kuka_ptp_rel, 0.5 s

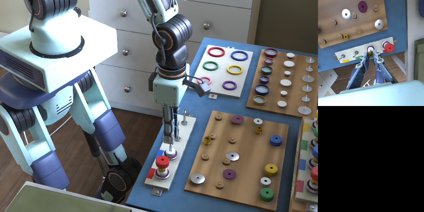R joints 7 25 8 124 -6 30 -15, 425 2 95, 1 0 -100, 36 -93 0, 17. Torso joints 373. Base. Camera 949 -699 873, -49 61 -62, 78 63 0

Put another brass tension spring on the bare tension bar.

PTP_REL {A1 -0.21, A2 0.44, A3 -0.10, A4 0.18, A5 -0.17, A6 -0.62, A7 0.28}
GRIP(7.1)
